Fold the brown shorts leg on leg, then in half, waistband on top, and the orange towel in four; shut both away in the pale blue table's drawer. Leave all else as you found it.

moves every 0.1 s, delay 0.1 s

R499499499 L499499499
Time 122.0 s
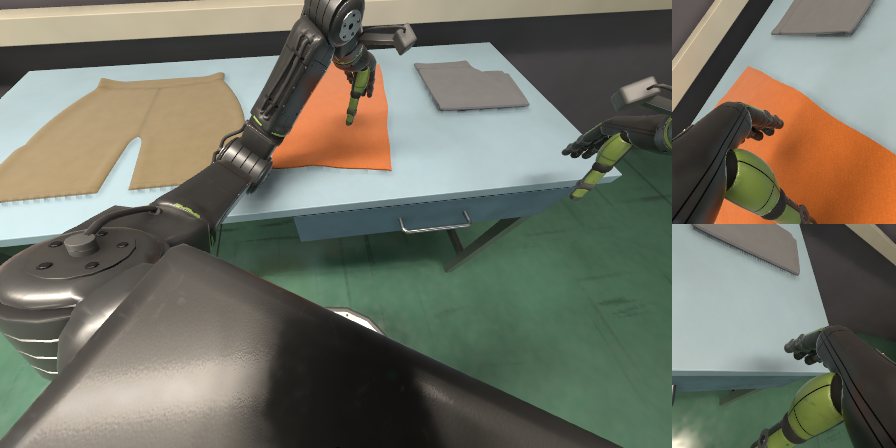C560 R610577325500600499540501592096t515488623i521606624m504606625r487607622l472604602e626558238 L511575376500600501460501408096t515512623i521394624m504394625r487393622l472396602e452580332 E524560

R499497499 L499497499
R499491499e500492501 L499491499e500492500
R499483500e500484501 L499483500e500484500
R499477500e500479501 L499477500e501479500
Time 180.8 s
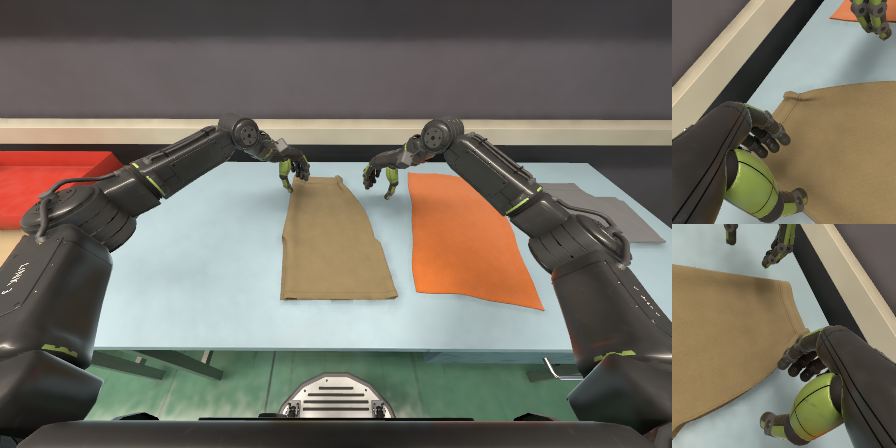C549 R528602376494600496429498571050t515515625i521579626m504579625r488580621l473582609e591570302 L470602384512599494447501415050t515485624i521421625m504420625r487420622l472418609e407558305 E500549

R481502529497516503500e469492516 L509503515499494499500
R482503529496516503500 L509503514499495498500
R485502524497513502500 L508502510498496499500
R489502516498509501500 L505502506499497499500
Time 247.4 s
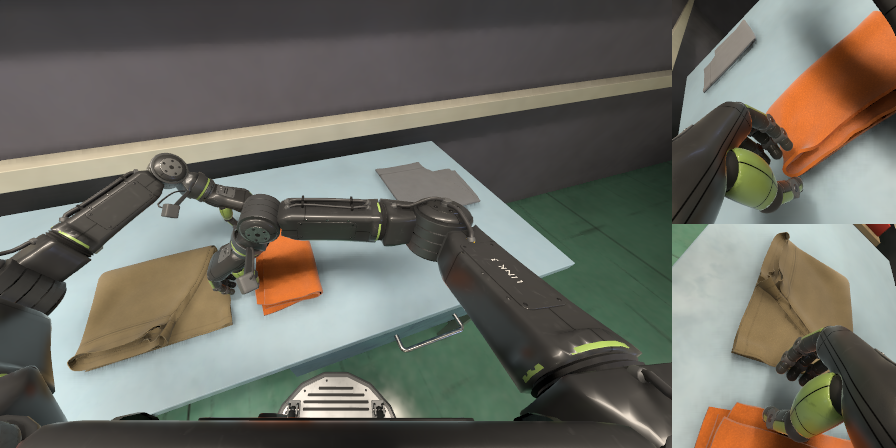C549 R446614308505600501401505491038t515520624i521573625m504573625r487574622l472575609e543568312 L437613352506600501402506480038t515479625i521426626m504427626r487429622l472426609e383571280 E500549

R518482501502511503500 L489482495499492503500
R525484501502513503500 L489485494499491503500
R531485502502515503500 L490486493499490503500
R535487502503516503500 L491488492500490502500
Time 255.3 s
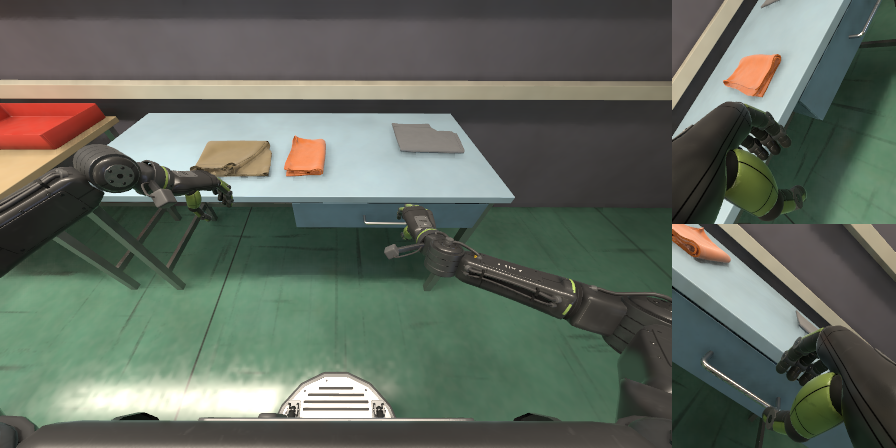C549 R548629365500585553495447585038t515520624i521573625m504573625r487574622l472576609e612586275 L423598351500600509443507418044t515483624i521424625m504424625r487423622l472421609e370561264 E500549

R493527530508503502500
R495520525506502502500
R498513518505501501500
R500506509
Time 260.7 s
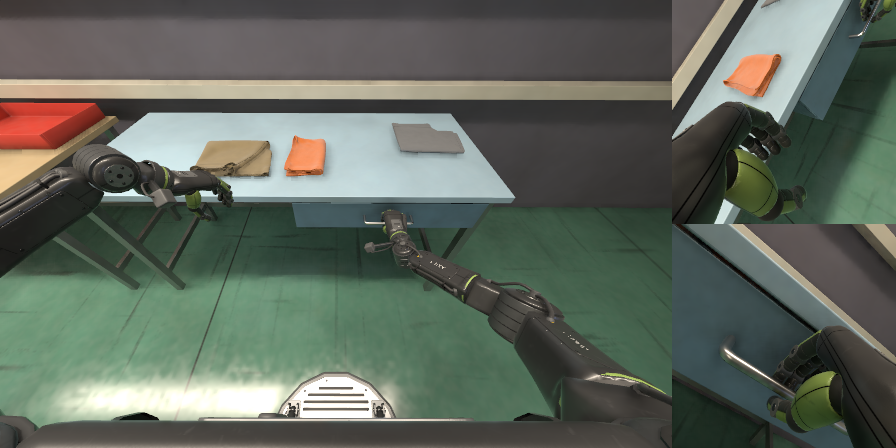C549 R545658392499579561499439579008t515533624i521556625m504555625r487556622l473560609e584602286 L423598351500600509443507418044t515483624i521424625m504424625r487423622l472421609e371561263 E500549

Rt500504500i500496500m500497500r500495500l500495500
Rt500505500i500495500l500495500
Rt501510497i499495498m500497498r501496499l500493500
Rt503524489i499489494m500494496r501495498l501498499
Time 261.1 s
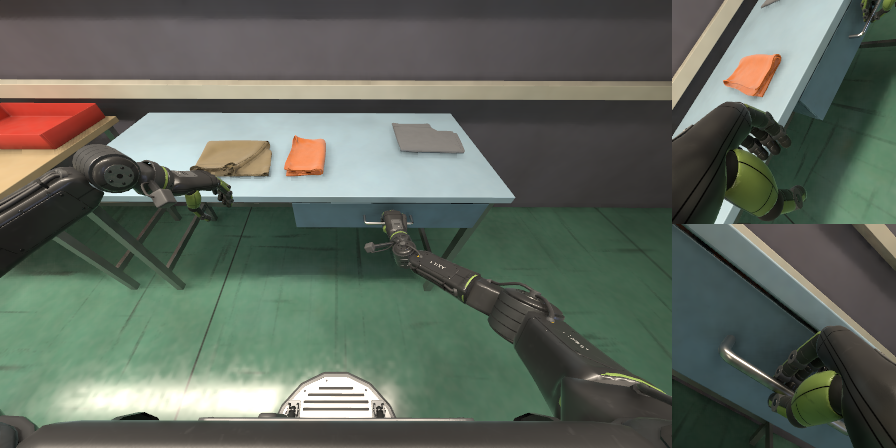C549 R545658392499579561499439579001t515536625i521552626m504551625r487552622l472555610e584602286 L423598351500600509443507418044t515483624i521424625m504424625r487423622l472421609e371561263 E500549

Rt505537479i498482490m501490495r501493497l502496499
Rt505537479l502495498
Rr501494497l501495498
Rl501493498
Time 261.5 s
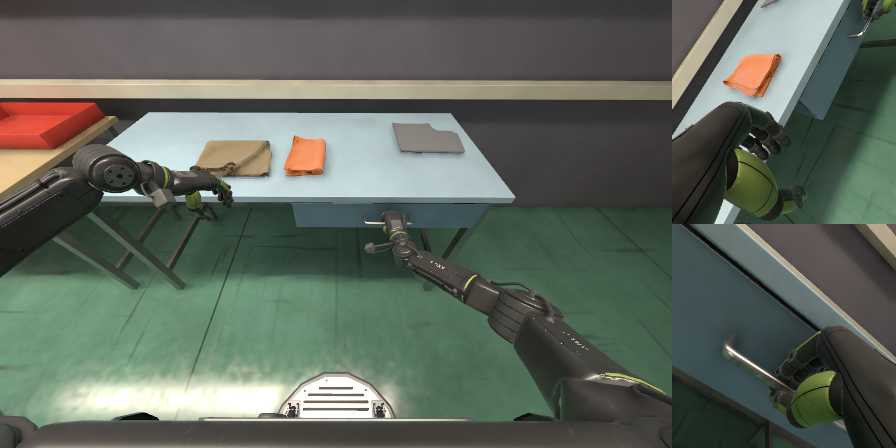C549 R545659392499579561498439579000t516540623i522550624m505547623r487549622l472555610e584602285 L423598351500600508443507418044t515483624i521424625m504424625r487423622l472421609e370561263 E500549

hold
Rl502494498
Rl503493498
hold
Rt505535480i498483491m499493496l501495498
R500496497
R501496496
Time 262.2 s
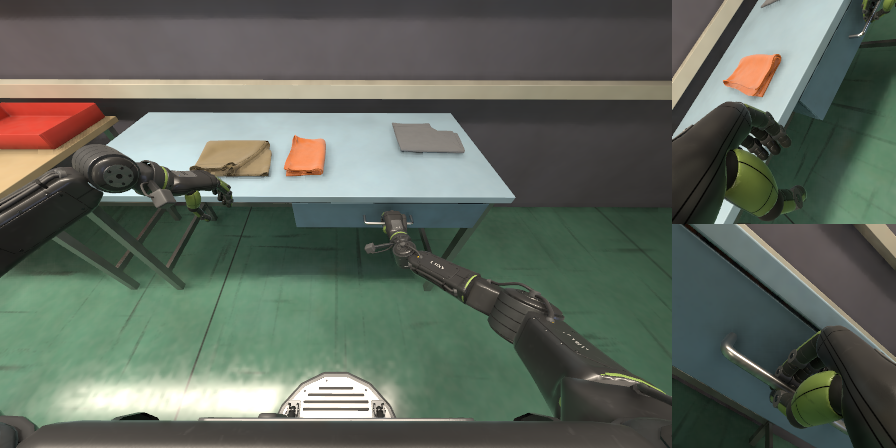C549 R545659392499579561498439579000t515540623i520550624m503546623r487549622l472555610e584602285 L423598351500600508443507418044t515483624i521424625m504424625r487423622l472421609e370561263 E500549

R501495494
R501495492
R501495491501502501500
R501495492
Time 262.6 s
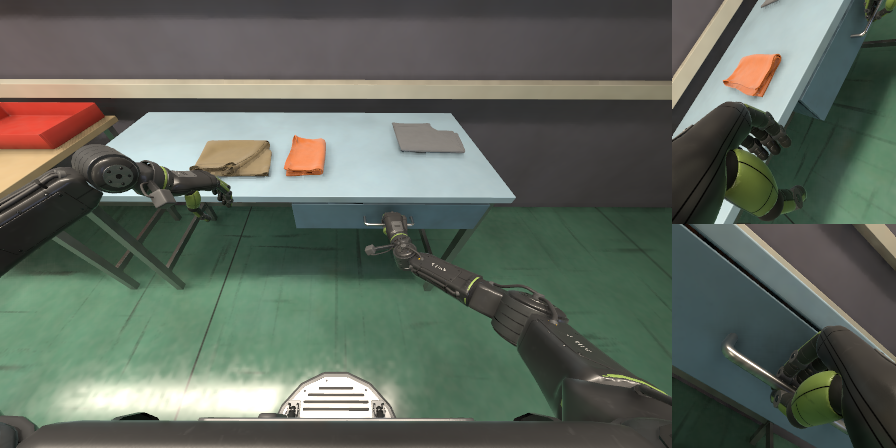C549 R545659389499579561498439579000t515540623i520550624m503546623r487549622l472555610e586603284 L423598351500600508443507418044t515483624i521424625m504424625r487423622l472421609e370561262 E500549

R501495492
R501494493
R501494492
R501494492
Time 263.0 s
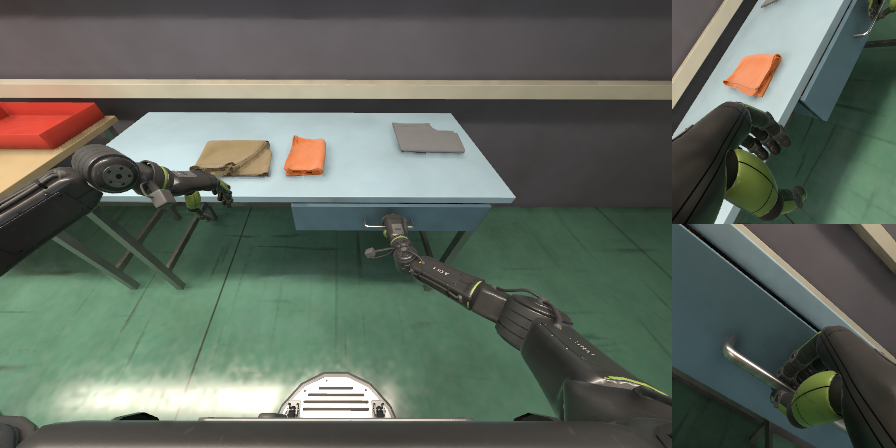C549 R545658387499579561499439579000t515540623i520550624m503546623r487550622l472556610e587603282 L423598351500600508443507418044t515483624i521424625m504424625r487423622l472421609e370561262 E500549

R501494492
R501494493501502502500
R501494494
R501494495
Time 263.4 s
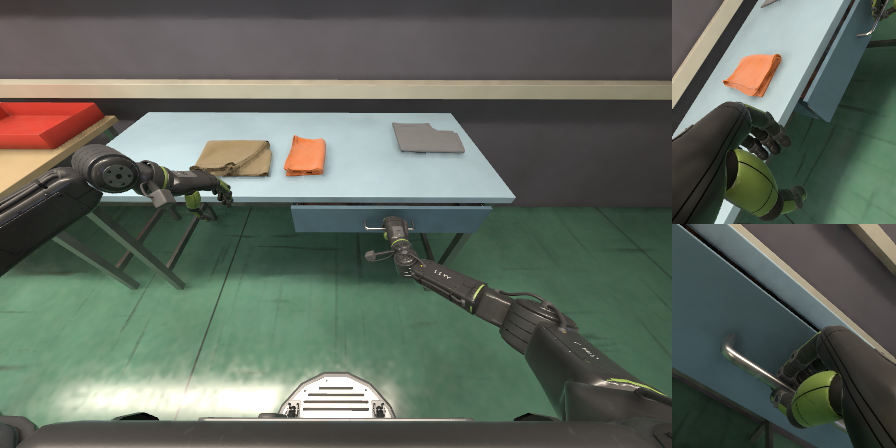C549 R545658384499579562500438579000t515540623i520550624m503546623r487550622l472556610e588604280 L423598351500600508443507418044t515483624i521424625m504424625r487423622l472421609e370561262 E500549

hold
hold
hold
R501494495
R501494490
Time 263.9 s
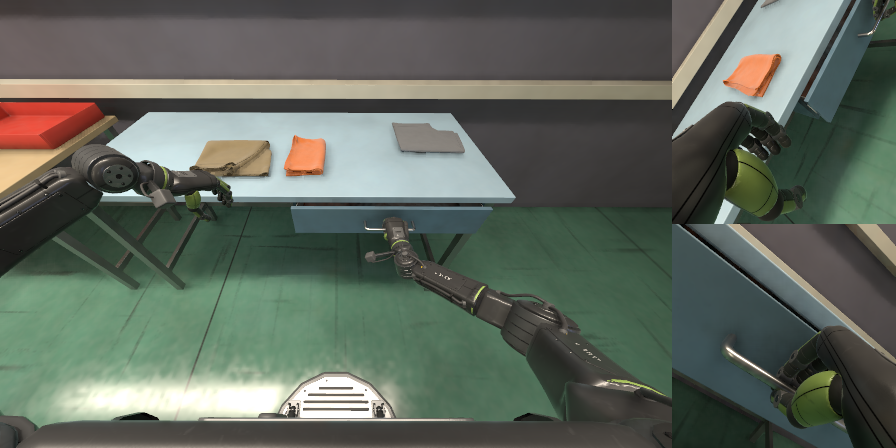C549 R545658384499579562499438579000t515540623i520550624m503546623r487550622l472556610e589604280 L423598351500600508443507418044t515483624i521424625m504424625r487423622l472421609e370561262 E500549

R501494483
R501494477
R501495474500501500500
R500495474
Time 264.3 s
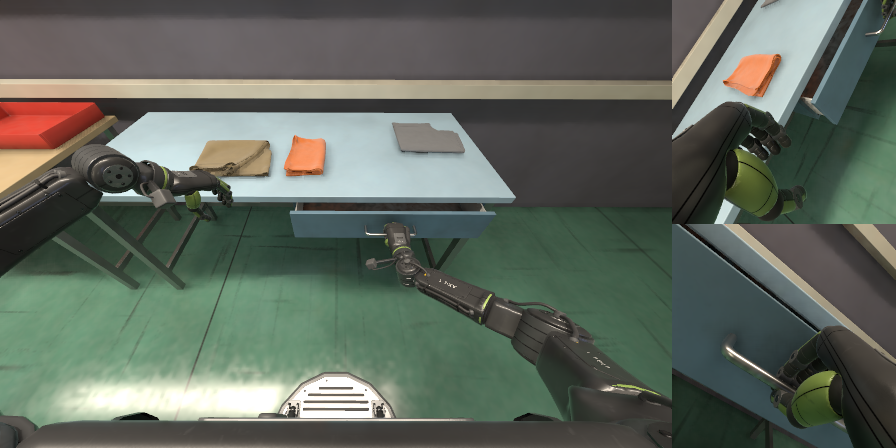C549 R545658377499579562499438579000t515540623i520550624m503546623r487550622l472556610e592605276 L423598351500600508443507418044t515483624i521424625m504424625r487423622l472421609e370561262 E500549

R500495473
R500495473
R500495473
R500496473
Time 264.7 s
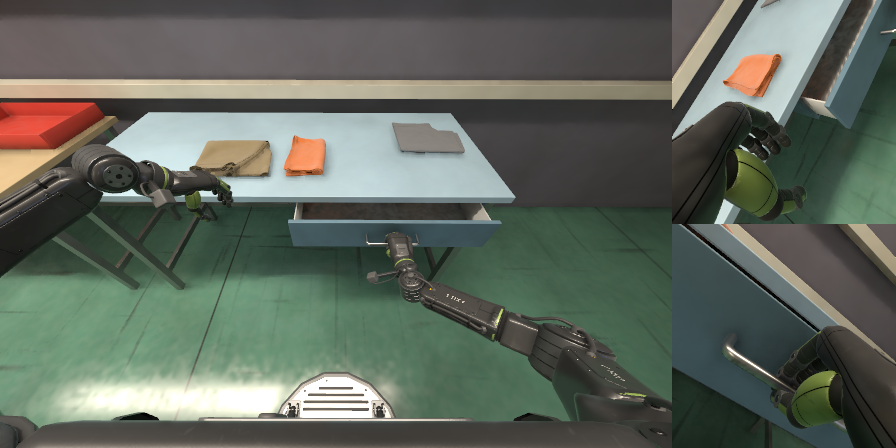C549 R545658366500579562499438579000t515540623i520550624m503546623r487550622l472556610e597605270 L423598351500600508443507418044t515483624i521424625m504424625r487423622l472421609e370561263 E500549

R500496473
R500496473
R500496473501500500500
R500497473
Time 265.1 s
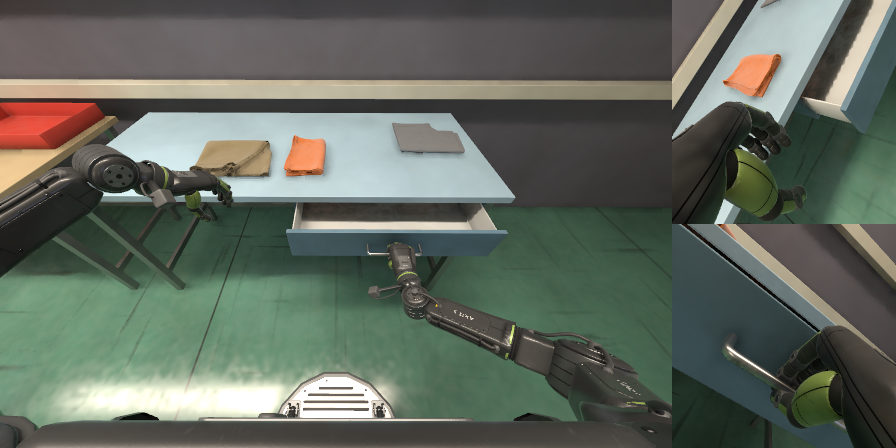C549 R545658356500579562499438579000t515540623i520550624m503546623r487550622l472556610e601606264 L423598351500600508443507418044t515483624i521424625m504424625r487423622l472421609e370561263 E500549

R500497473
R500497473
R500497473
R500497472
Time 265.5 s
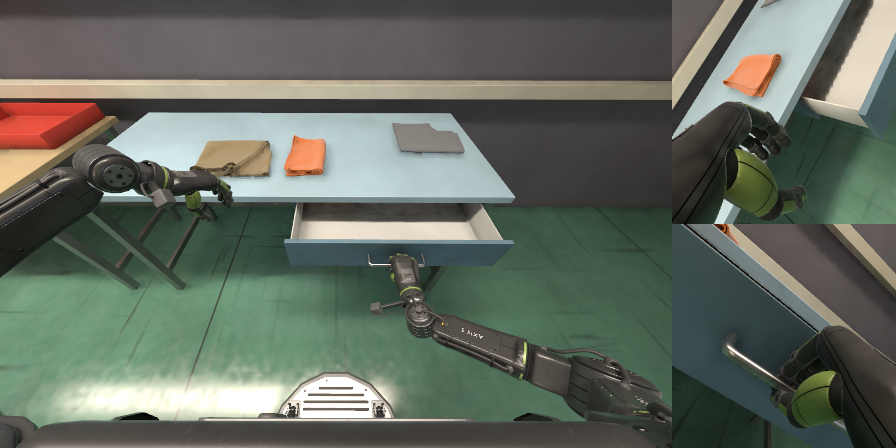C549 R545658345500578562498438578000t515540623i520550624m503546623r487549622l472556610e604606258 L423598351500600508443507418044t515483624i521424625m504424625r487423622l472421609e370561263 E500549

R500498472
R499498472
R499498476
R499498481
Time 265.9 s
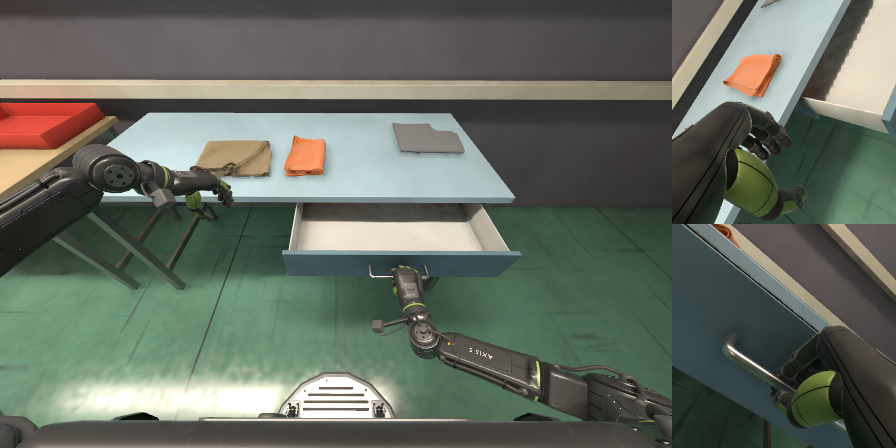C549 R545658335500578563498437578000t515541623i520550624m503546623r487549622l471556610e606606252 L423598351500600509443507418044t515483624i521424625m504424625r487423622l472421609e370561263 E500549

R500498487499501500500
hold
hold
hold
R500498496
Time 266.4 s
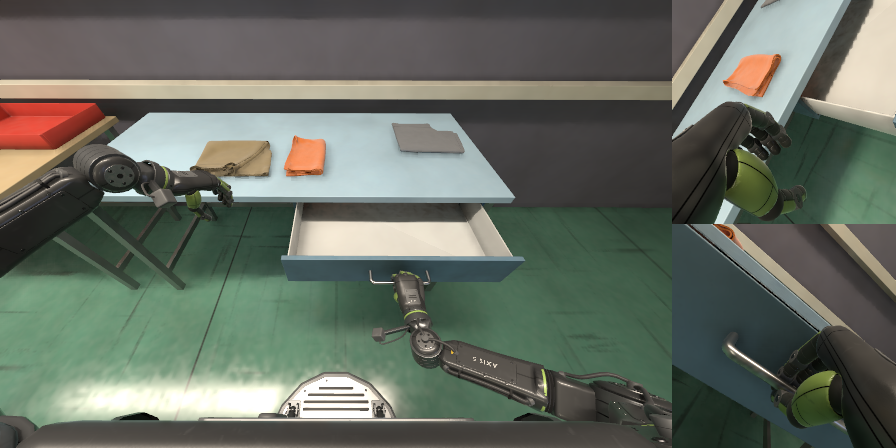C549 R545658331500579562497438579000t515541623i520550624m503546623r487549622l471556610e608605250 L423598351500600508443507418044t515483624i521424625m504424625r487423622l472421609e370561264 E500549

R500498494
R500498492
R499498491
R499498491
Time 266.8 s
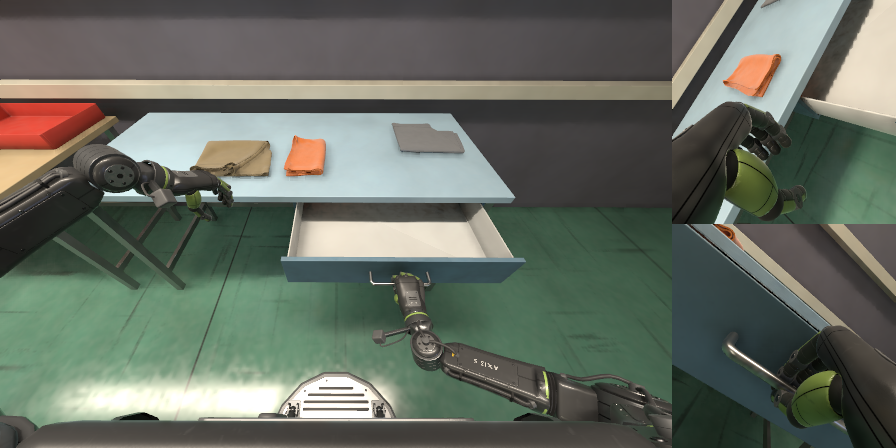C549 R545658330500579562497438578000t515541623i520550624m503546623r487549622l471556610e608605249 L423598351500600508443507418044t515483624i521424625m504424625r487423622l472421609e370561264 E500549

R500498491
R500498490
R499498491
R499498491
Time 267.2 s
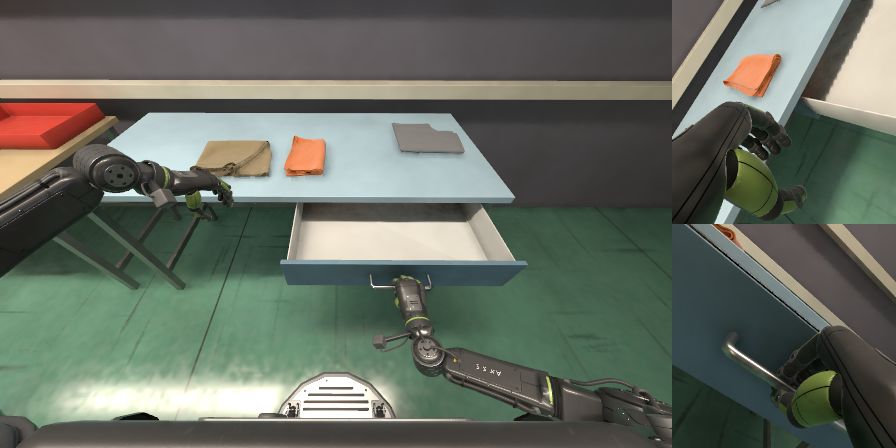C549 R545658327500579562497438579000t515541623i520550624m503546623r487549622l471556610e608605248 L423598351500600508443507418044t515483624i521424625m504424625r487423622l472421609e370561264 E500549

R499498491
R499498491500501502500
R500498491
R500498490
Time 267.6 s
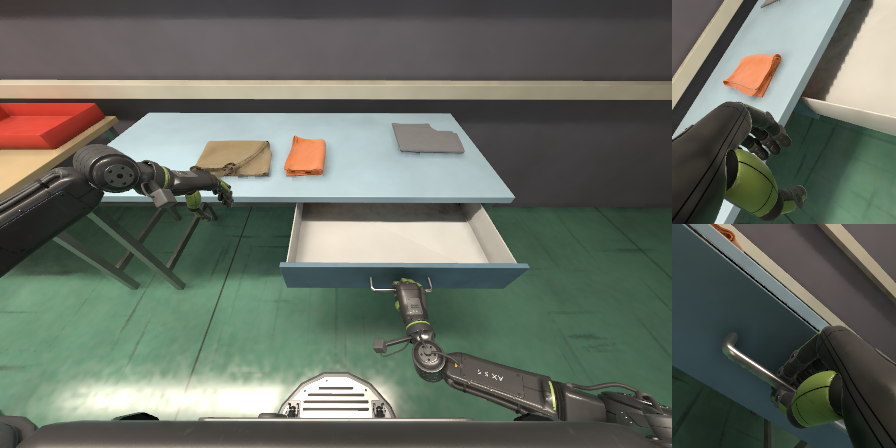C549 R544658325500578562498438578000t515541623i520550624m503546623r487549622l471556610e609605246 L423598351500600508443507418044t515483624i521424625m504424625r487423622l472421609e370561264 E500549

R499498491
R499498491
R499498491
R499498490
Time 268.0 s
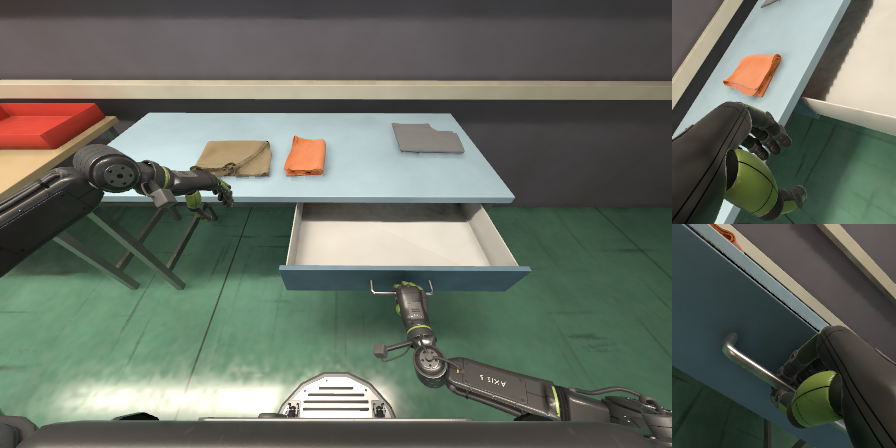C549 R544658322500578562498438578000t515541623i520550624m503546623r487549622l471556610e609605245 L423598351500600508443507418044t515483624i521424625m504424625r487423622l472421609e370561264 E500549

R499498490
R499499491
R499499491
R499499491
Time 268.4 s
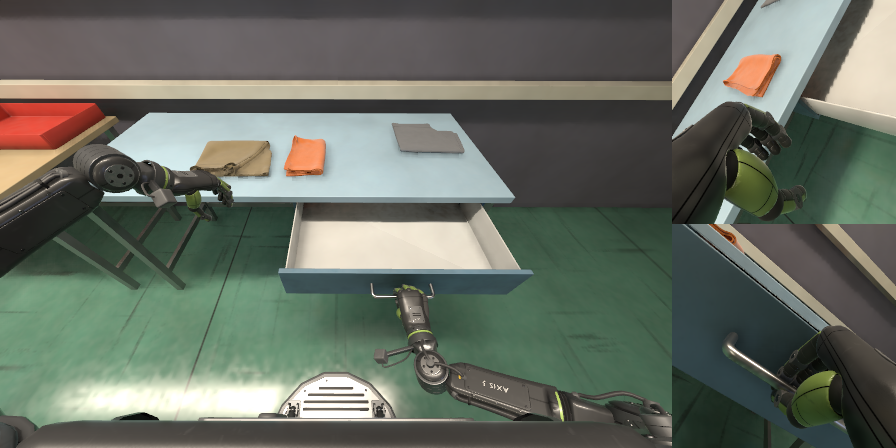C549 R544658320500578562498438578000t515541623i520550624m503546623r487549622l471556610e609605244 L423598351500600509443507418044t515483624i521424625m504424625r487423622l472421609e370561264 E500549

R499499490t506535480i500481491m502493496l502495499
R499499490
R499499491
R499499491
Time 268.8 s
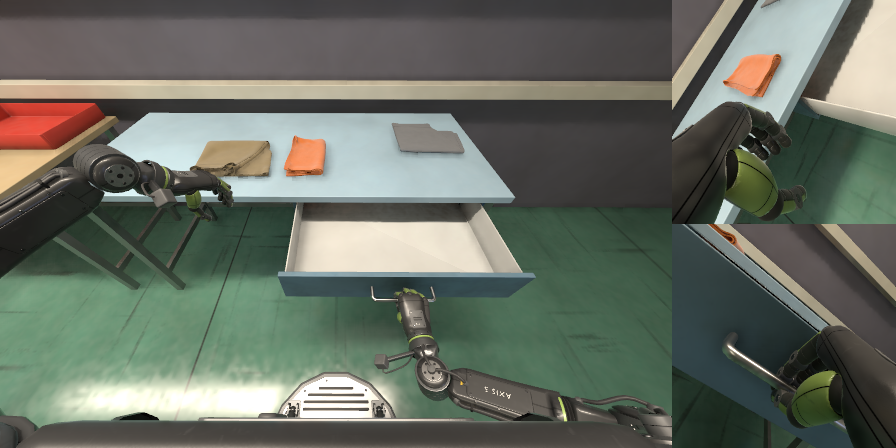C549 R544658317500578562498438578000t515541623i520550624m503546623r487549622l472556610e610604242 L423598351500600509443507418044t515483624i521424625m504424625r487423622l472421609e370561264 E500549

R499499491
R499499490
R499499490
R499499490
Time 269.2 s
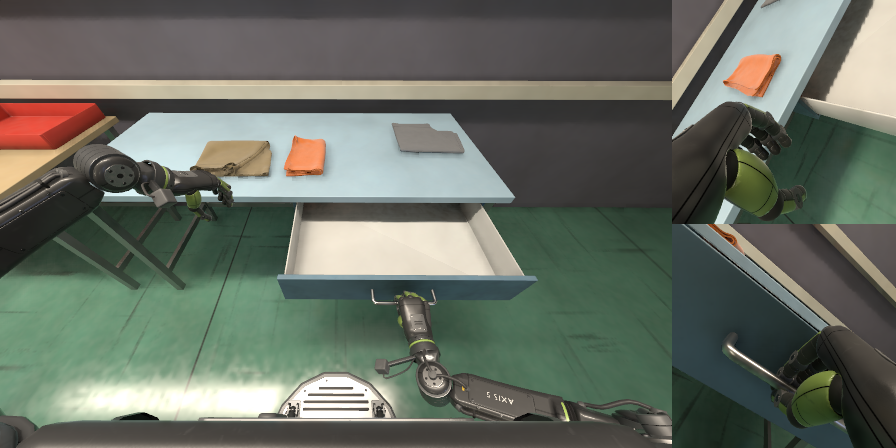C549 R544658315500578562498438578000t515541623i520550624m503546623r487549622l472556610e610604241 L423598351500600508443507418044t515483624i521424625m504424625r487423622l472421609e370561264 E500549

R499499491
R499499491
R499499491
R499499490
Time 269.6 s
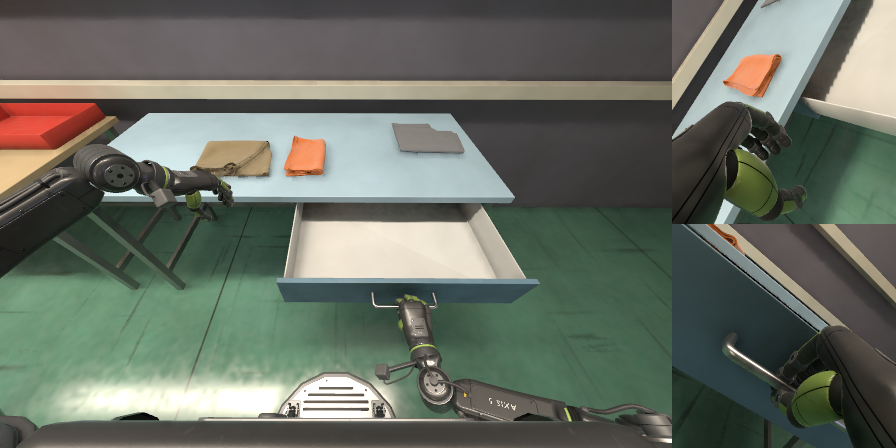C549 R544658313500578562498438578000t515541623i520550624m503546623r487549622l472556610e610604240 L423598351500600508443507418044t515483624i521424625m504424625r487423622l472421609e370561264 E500549

R499499490
R499499490
R499499491
R499499491
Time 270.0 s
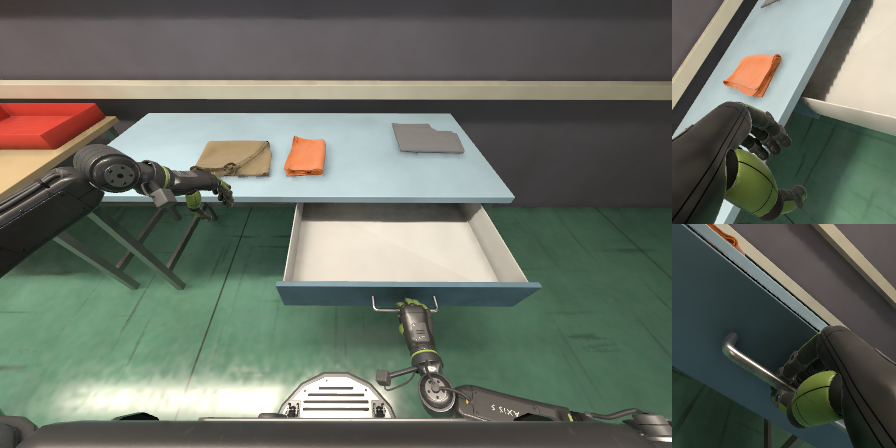C549 R544658310500578562498438578000t515541623i520550624m503546623r487549621l472556610e611604239 L423598351500600509443507418044t515483624i521424625m504424625r487423622l472421609e370561264 E500549

R499499491
R499499490499501502500
R499499490
R499499490500501501500
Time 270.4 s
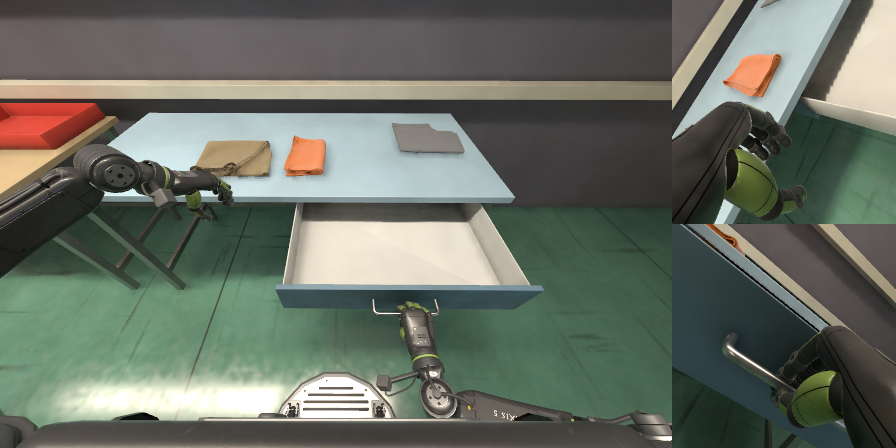C549 R544658308499579562499438579000t515541623i520550624m503546623r487549621l472556611e611603237 L423598351500600508443507418044t515483624i521424625m504424625r487423622l472421609e370561264 E500549

R499499490
R499499491
R499499491
R499499490
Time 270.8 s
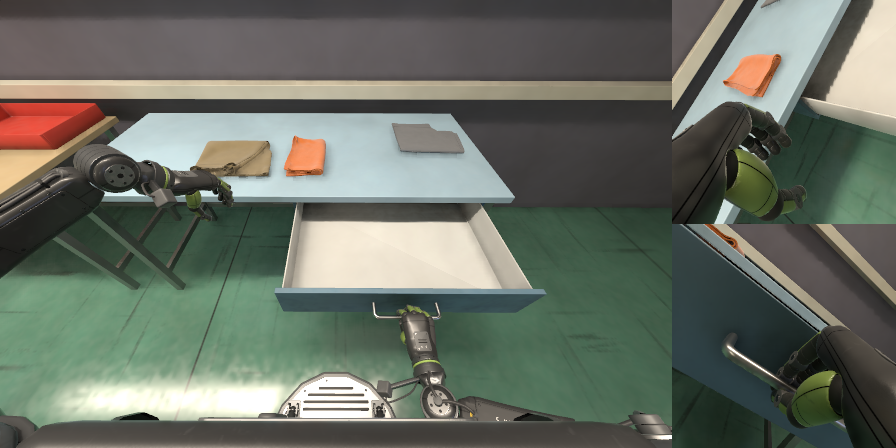C549 R544658305500578562499438578000t515541623i520550624m503546623r487549621l472556611e611603236 L423598352500600508443507418044t515483624i521424625m504424625r487423622l472421609e370561264 E500549

R499499490
R499499490
R499500491
R499500491
